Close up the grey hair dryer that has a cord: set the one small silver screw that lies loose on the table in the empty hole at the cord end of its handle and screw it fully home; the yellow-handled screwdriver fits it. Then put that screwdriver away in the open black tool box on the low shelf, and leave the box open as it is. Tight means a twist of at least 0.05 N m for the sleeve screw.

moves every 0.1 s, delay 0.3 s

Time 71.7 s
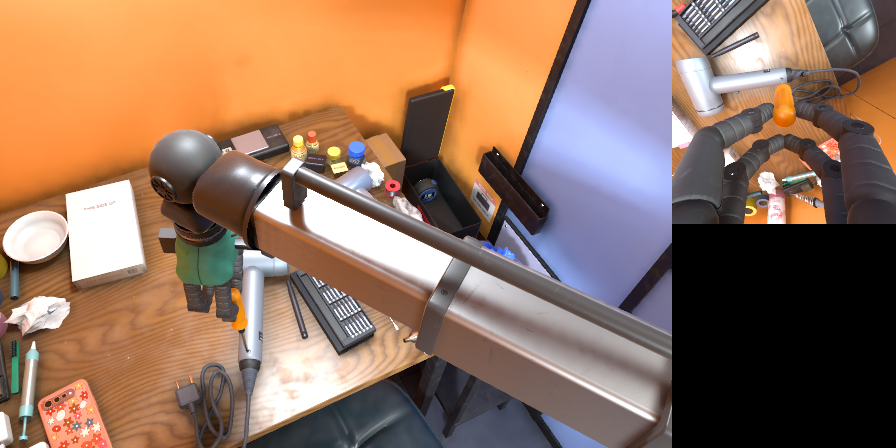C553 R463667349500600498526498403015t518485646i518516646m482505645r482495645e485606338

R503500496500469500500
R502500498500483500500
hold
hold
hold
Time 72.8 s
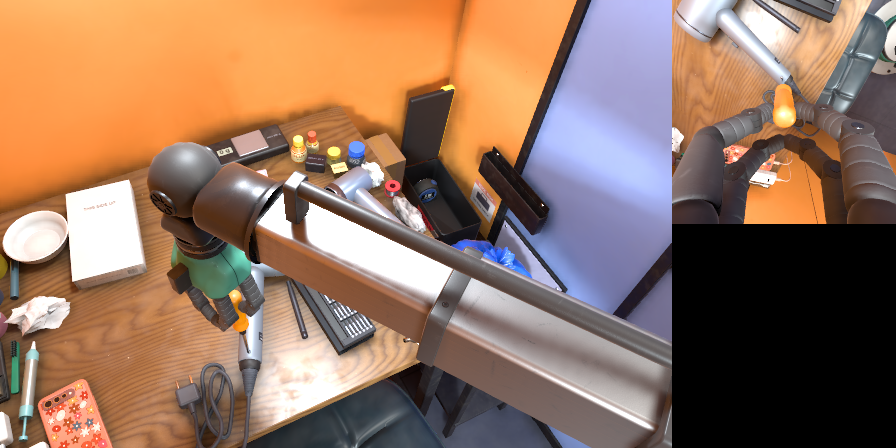C553 R465668347501600498576498435015t518485645i518516646m482505645r482495645e485607335

hold
R499501500
R499502500
hold
R499502500499500500500
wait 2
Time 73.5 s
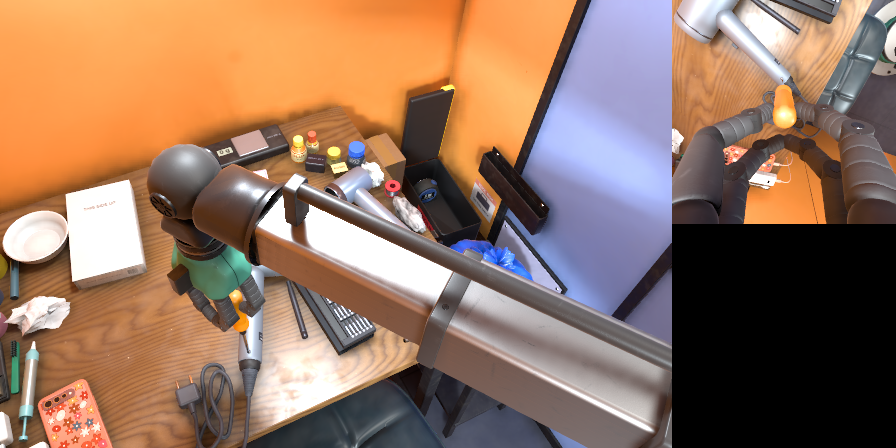C553 R465668347501600499576498435015t518485645i518516645m482505645r482495645e485607335

R498501502499510501500
R497501503499522501500
R496501505499534501500
R495501506499544501500
R496501507499548501500
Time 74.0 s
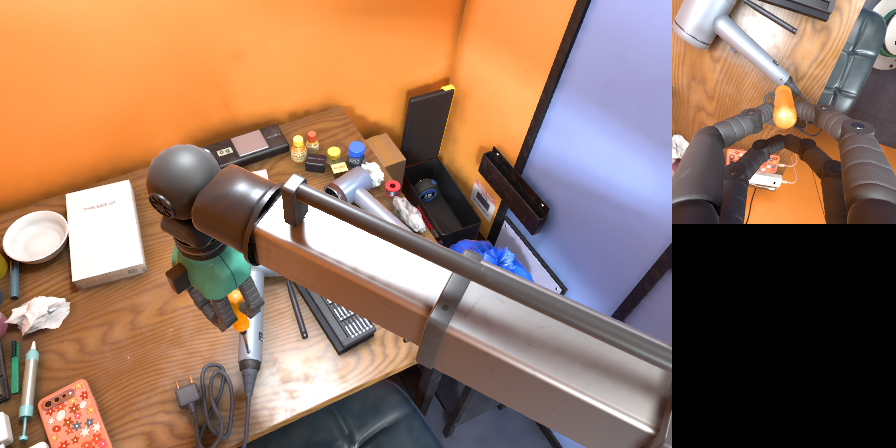C553 R464668347502600498564498424015t518486645i518517645m482505645r482495645e485607336

R497501508499549501500
R498501508500549501500
R499501508500549501500
R501501508500549501500
R503501508500549502500
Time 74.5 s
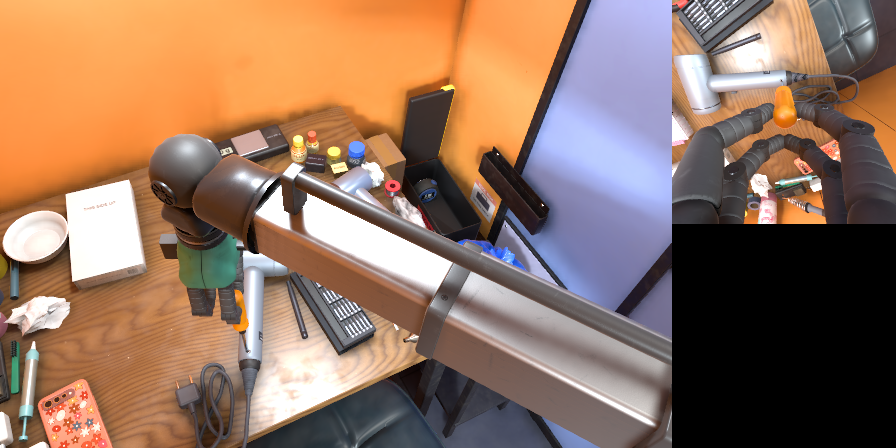C553 R463668351500600498482498402015t518486645i518517645m482505645r482495645e484607339

R504501507501549502500
R504502506501549501500
R505502504501549501500
R506501503501549501500
R506501502501549500500
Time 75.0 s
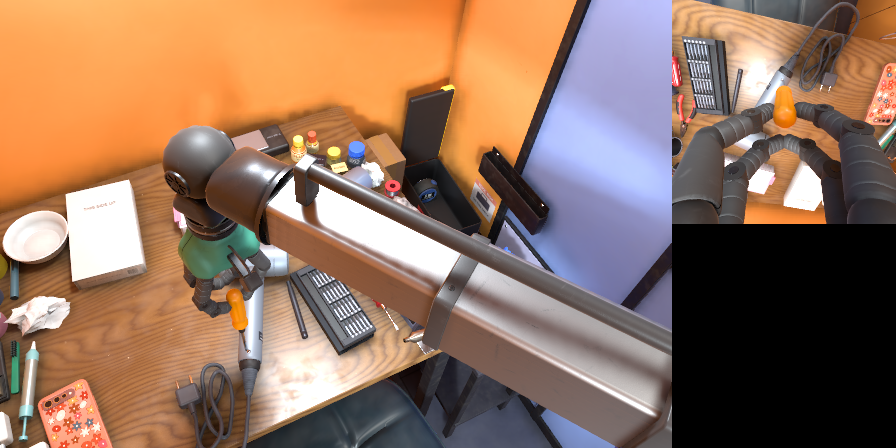C553 R466668354498600499411498455015t518486645i518517645m482505645r482495645e488607341

R506501500501549500500
R506501498501549500500
R506501498501549500500
R505501497501549499500
R504501495501549499500
